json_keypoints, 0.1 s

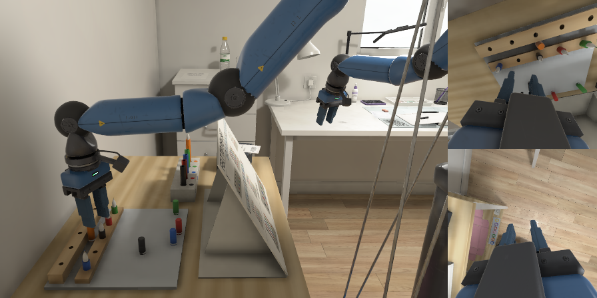R 657 81 952, 30 10 -95, 43 -90 5, 34. L 33 740 909, 1 -7 -100, 90 -43 4, 34. Base. Camera -696 461 1345, 94 0 -35, 0 -100 1
{"right": {"points": [620.5, 69.4, 1066.1, 645.1, 105.3, 951.0, 668.6, 56.4, 953.6]}, "left": {"points": [31.8, 748.5, 1028.6, 57.4, 728.3, 910.1, 9.0, 751.3, 907.8]}, "base": [0.0, 0.0, 0.000]}

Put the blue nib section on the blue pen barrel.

{"right": {"points": [620.5, 69.6, 1066.2, 645.0, 105.4, 951.1, 668.6, 56.5, 953.7]}, "left": {"points": [-3.3, 750.1, 1025.5, 24.2, 740.4, 906.1, -28.5, 750.6, 905.2]}}
